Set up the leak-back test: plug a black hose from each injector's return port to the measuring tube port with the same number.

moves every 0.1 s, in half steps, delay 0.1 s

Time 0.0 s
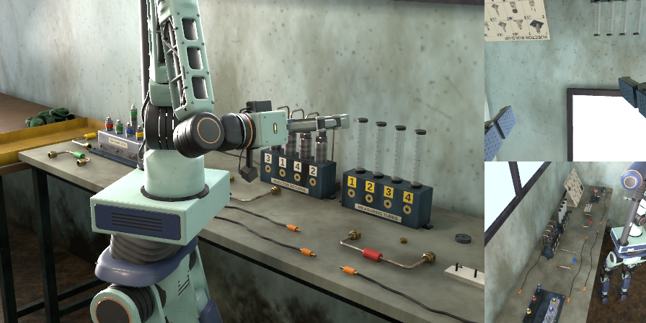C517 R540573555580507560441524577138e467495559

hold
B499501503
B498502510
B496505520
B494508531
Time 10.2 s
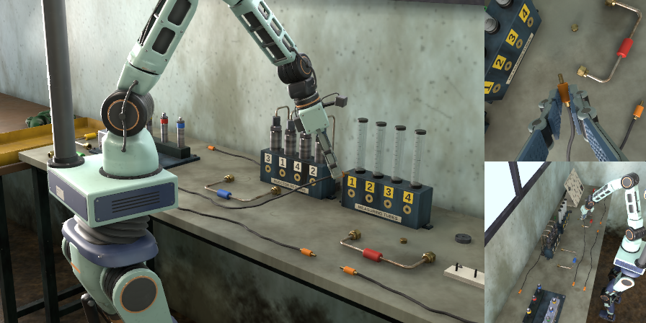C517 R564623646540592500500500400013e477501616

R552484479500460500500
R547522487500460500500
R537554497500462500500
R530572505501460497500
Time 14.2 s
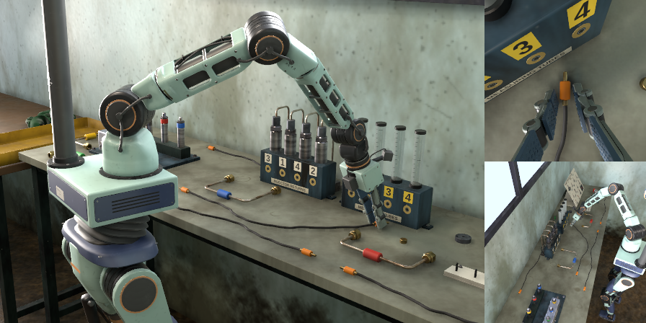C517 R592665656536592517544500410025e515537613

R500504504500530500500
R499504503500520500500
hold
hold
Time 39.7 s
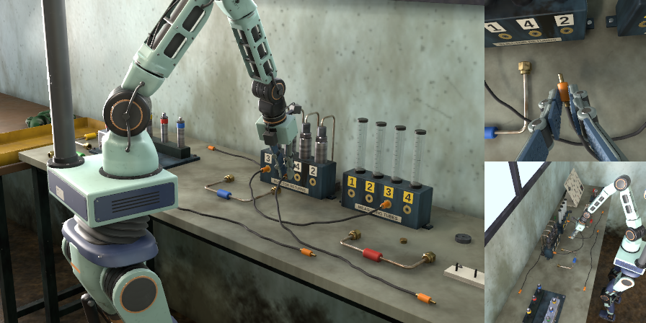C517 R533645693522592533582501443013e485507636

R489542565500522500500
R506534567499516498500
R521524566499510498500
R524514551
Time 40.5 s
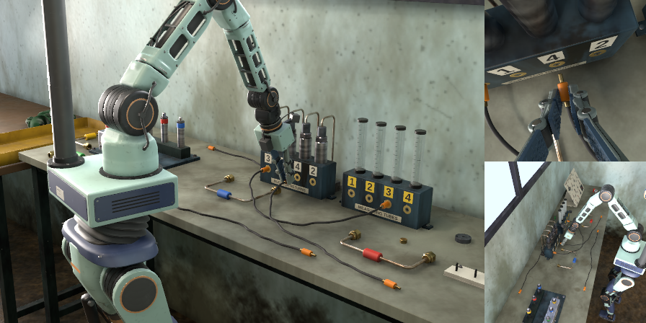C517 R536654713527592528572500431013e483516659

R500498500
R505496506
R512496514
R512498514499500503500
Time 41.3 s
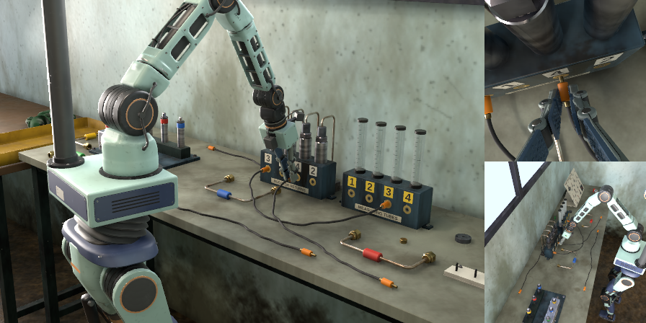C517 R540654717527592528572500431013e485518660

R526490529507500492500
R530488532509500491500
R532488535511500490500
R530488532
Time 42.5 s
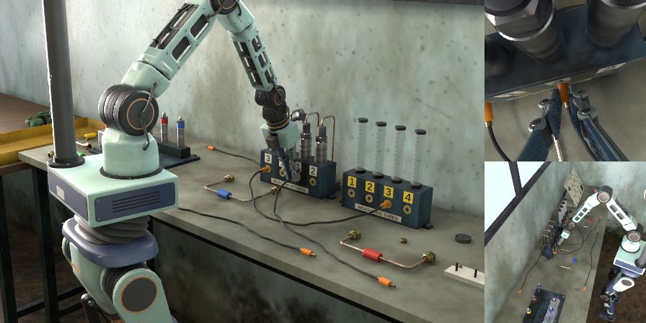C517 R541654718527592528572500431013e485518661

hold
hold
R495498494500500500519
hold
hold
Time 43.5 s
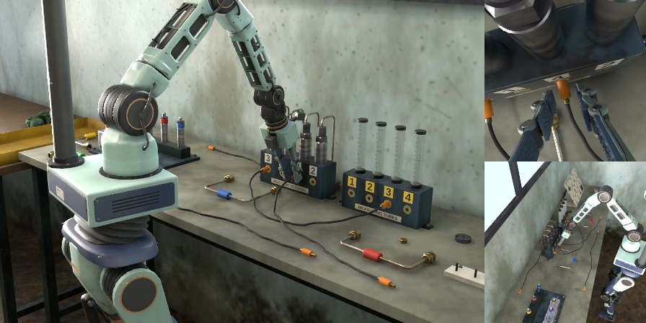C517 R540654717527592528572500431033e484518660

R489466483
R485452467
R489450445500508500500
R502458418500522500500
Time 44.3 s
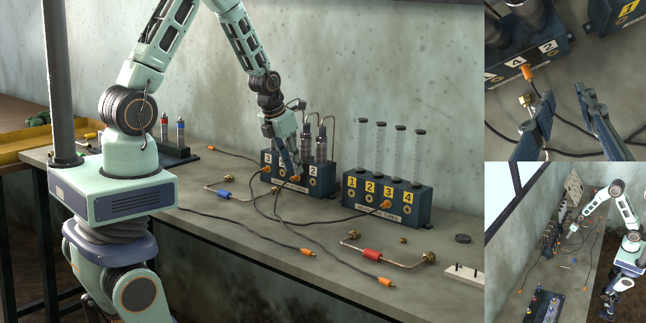C517 R540640691533592521553501415032e474504646

R534500396500540500500
R534500401500538500500
R536500400499538498500
R535502398497538499500
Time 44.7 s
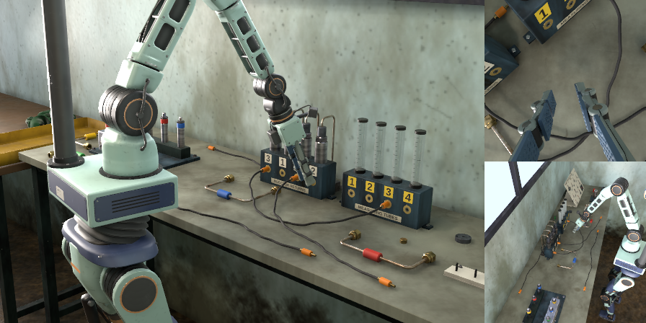C517 R548640668538592511526501403032e474503643

R535504398498540501500
R536502400500540500500
R535502398499540498500
R533504399497538499500
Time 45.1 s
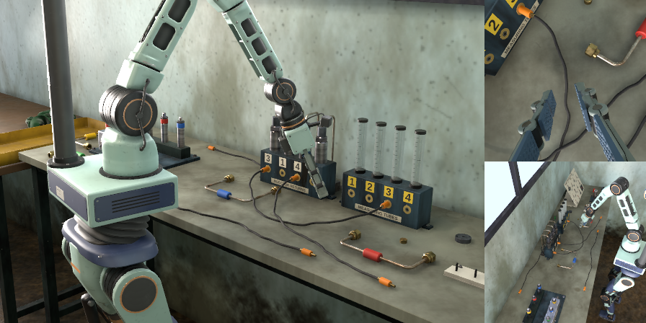C517 R555640646540592500496501400032e477504642

R535504398498538501500
R537504397500538500500
R535506398499538498500
R534506401497540499500
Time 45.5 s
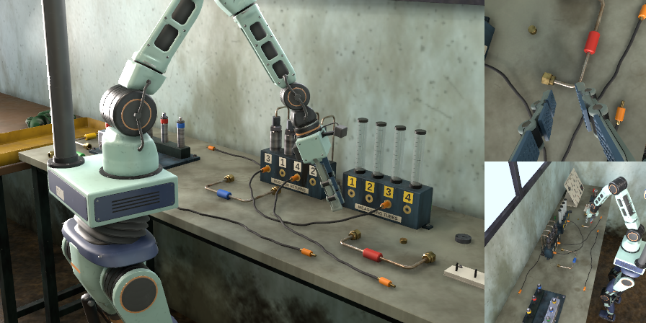C517 R563641624538592488468501405032e484508640

R535508403497538499500
R534510401499538498500
R534516396499540498500
R536522400499538498500e552542484
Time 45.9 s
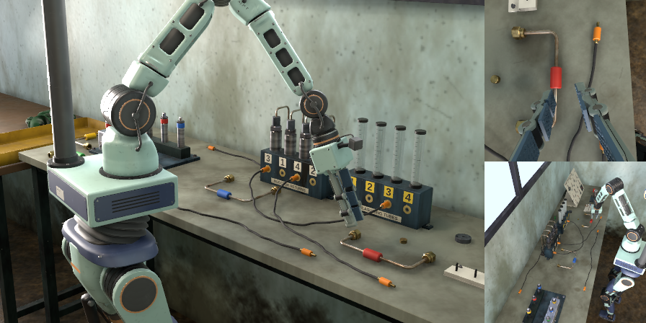C517 R570643602533591477442500419032e493514639

R534530410499534498500e555546480
R531538416500530500500e556552482
R525540435500522500500e547548482
R517534459e533534485
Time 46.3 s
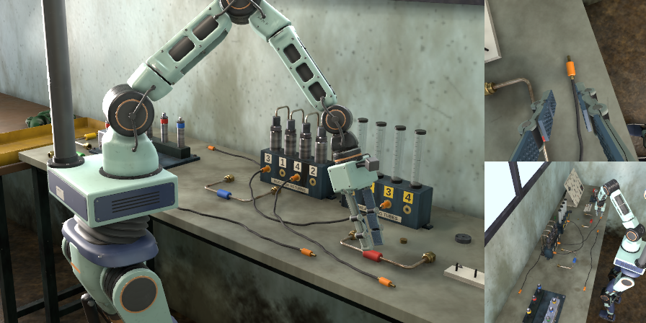C517 R577651583526592469424500435032e505525634

R509520482499502498500e516518492
R502508495e505506497
hold
hold
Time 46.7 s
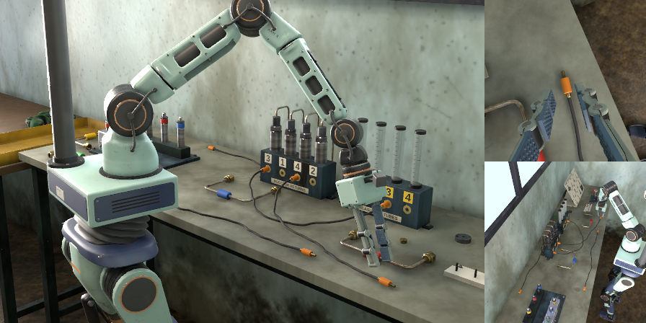C517 R578654579526591468422500437032e507527633

hold
R504510498498500501492
R505522493
R506536490
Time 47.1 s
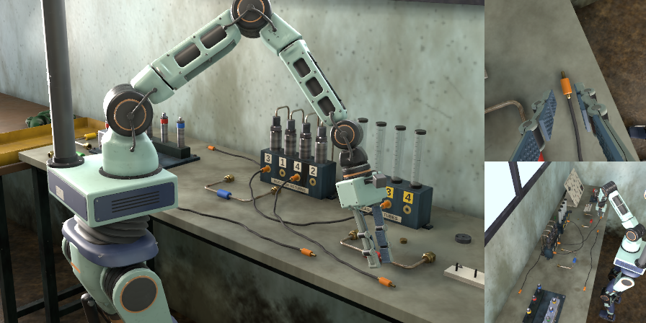C517 R579657578525591468422499437024e509529633

R506544490
R505536493
R504522495
hold
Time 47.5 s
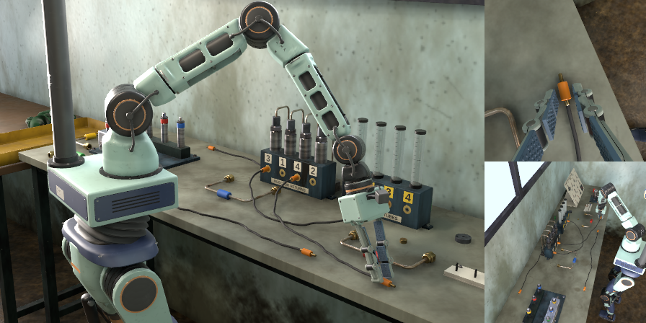C517 R580664576525591468422499437024e512535631

R500502500
R500500500500500500476
hold
hold
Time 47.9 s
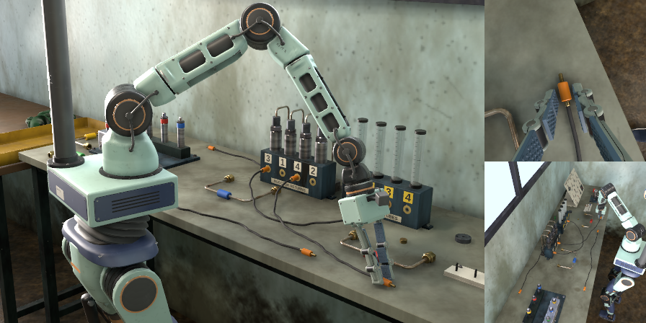C517 R580664576525591468422499437018e513535631

hold
hold
hold
hold
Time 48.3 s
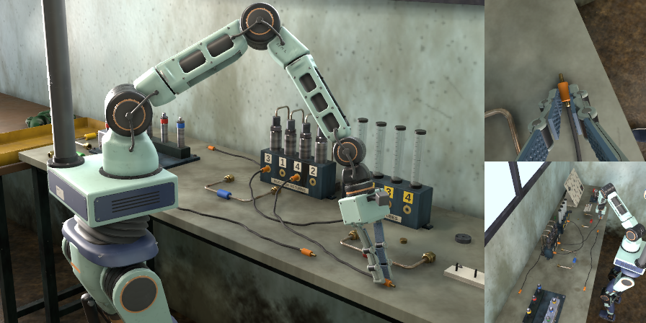C517 R580664576525591468422499437014e513535631

hold
R501486502
R500470504
R499450512500492500500
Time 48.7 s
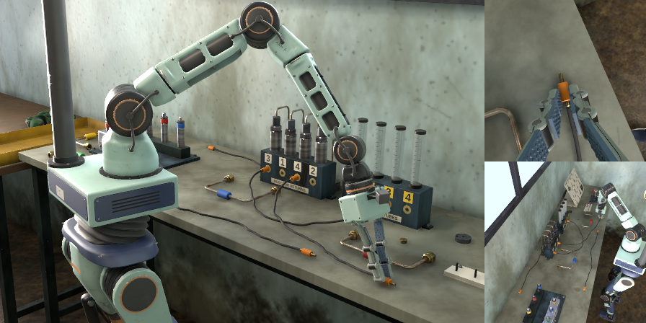C517 R580661577526591468422500437013e511533631

R500438518500482500500
R501436524500472500500
R501438529500466500500
R502444533500464500500
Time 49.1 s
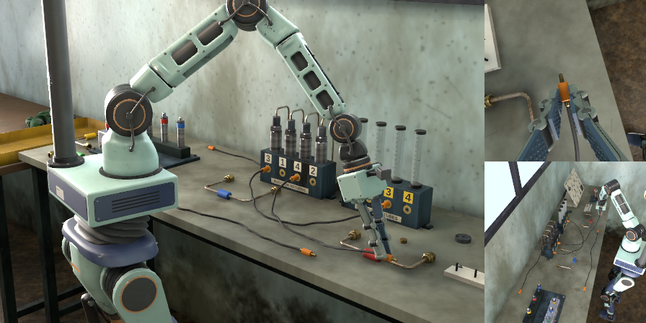C517 R580648582532591473436500424013e503521628

R503448537500462500500
R505452545500462500500
R504458547500462500500
R506464551500462500500
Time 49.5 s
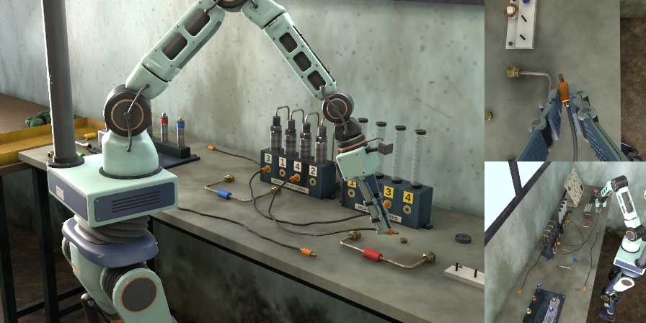C517 R581637591538591483460499408013e494512622

R506472555503464501500
R508480559503464501500
R510488562500462500500
R512498562500462500500
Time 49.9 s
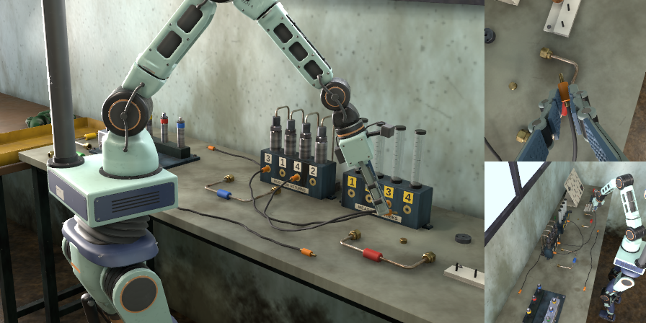C517 R583633604541591494487499401013e490509617

R513506563500462500500
R513514559502462499500
R513520559502462499500
R515528555502462499500
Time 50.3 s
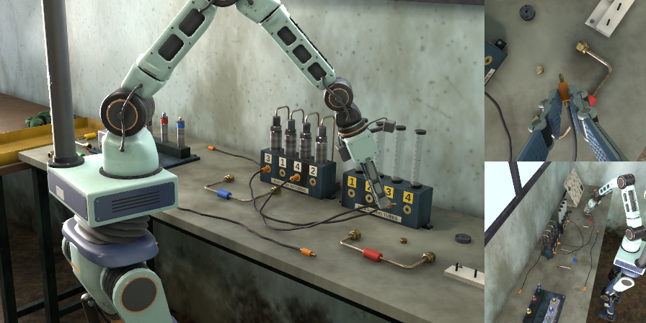C517 R586635617541591506516500401013e493511612

R516534552500462500500
R519538549500462500500
R519540549502462499500
R521540545502464499500e538550460
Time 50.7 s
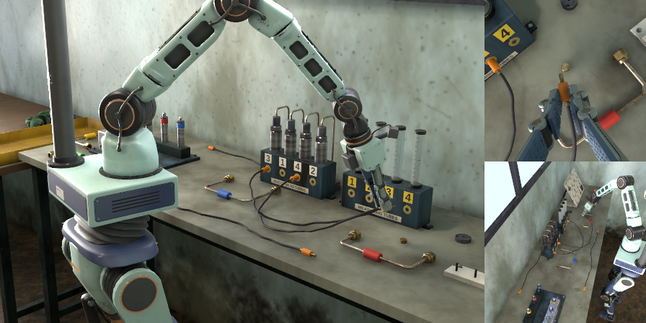C517 R590644628537591518543500410013e500519605

R525540543500462500500
R528538544500462500500
R531534547502464499500
R538526548502474499500
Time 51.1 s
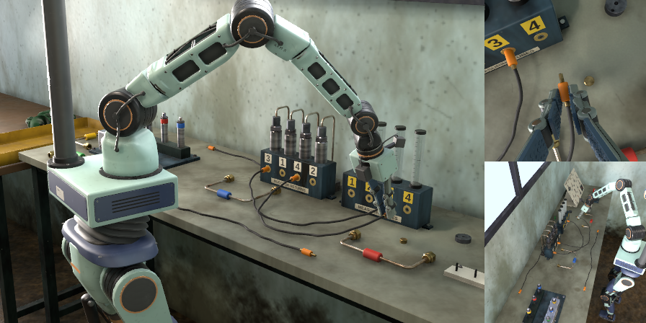C517 R596652638530591528567500426013e509532600

R543516548500484500500
R535508540
R524502528
R512500514501500497500
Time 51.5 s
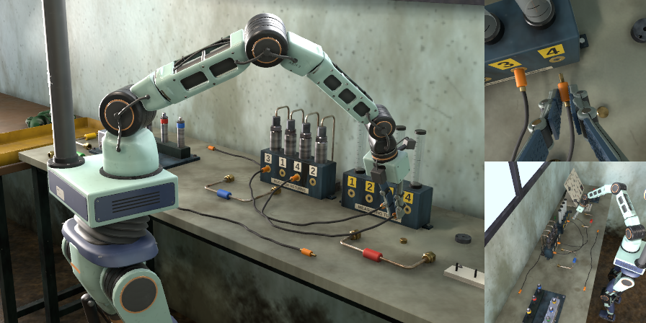C517 R603654647528591530572500431013e515540604

hold
R500500500
hold
hold
hold
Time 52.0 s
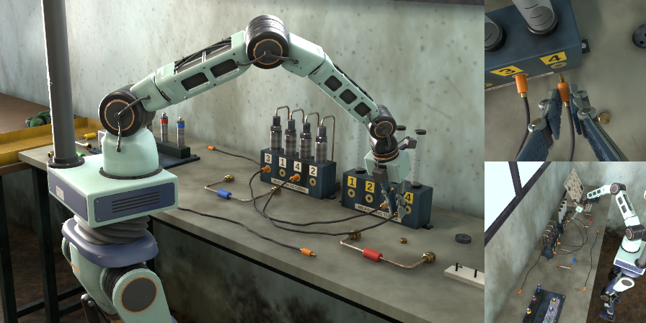C517 R604654647529591530572500431013e515540604

R507498505498500501500
R513498511496500502500
R514500513
R512500514
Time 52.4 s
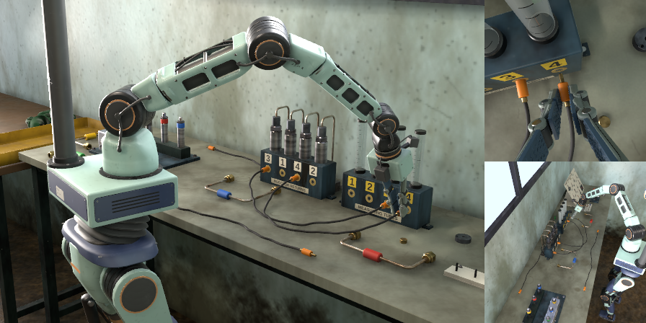C517 R606654649528592529572500431013e516541607

R515500515
R518498522504500498500
R521494527506500495500
R523492531507500492500
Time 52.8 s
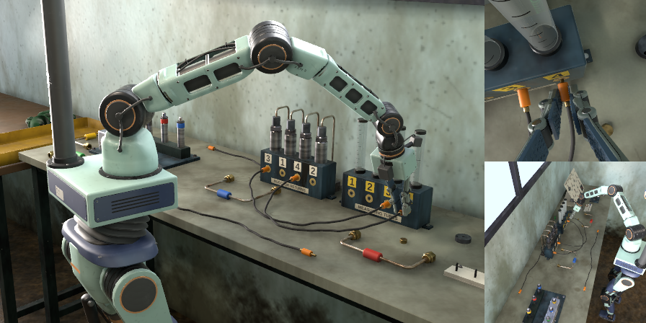C517 R608654651527592529572501431013e518544609

R526490536
R528490540507500492500
R524490537509500491500
R527490538
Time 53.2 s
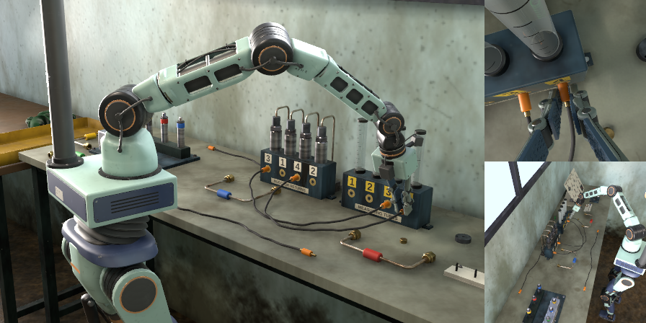C517 R609654652528592529572500430013e518545610

hold
R523490535
R513494520503498494500
R505498506501500497500
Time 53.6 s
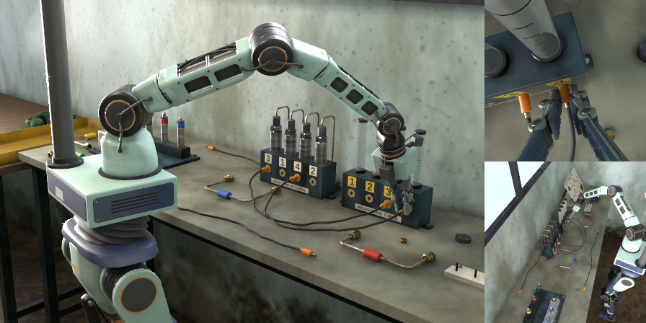C517 R609654652528591529572500431013e518544610

R499498498500500500500
R495500494
R495500494500500500500
hold
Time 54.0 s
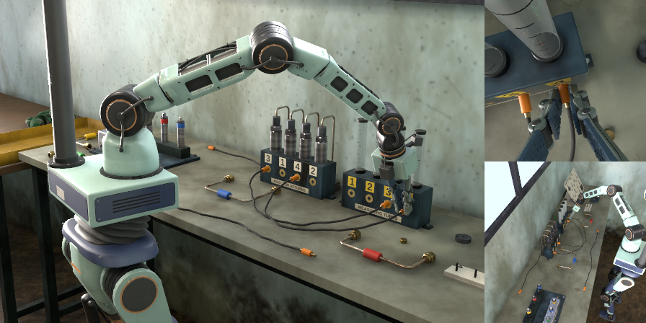C517 R609654652528591529572500431013e518544609

hold
R495500494499500503519
hold
hold
hold
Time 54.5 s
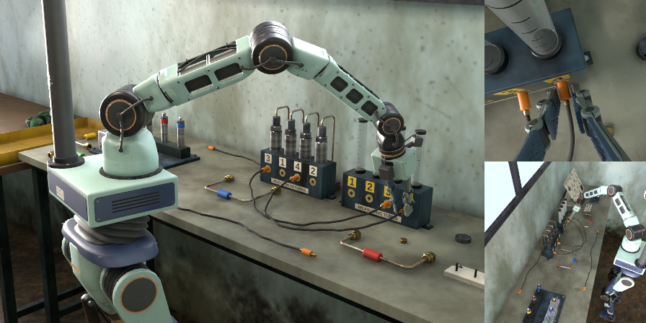C517 R608654651528592529572500430031e518544609

hold
hold
R496494497
R495482494
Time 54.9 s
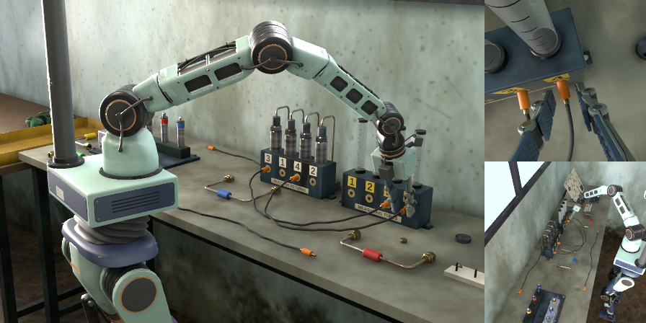C517 R608654651527592529572500431033e517543609

R487466489
R478454480500502500500
R467452472500512500500
R456460469500524500500
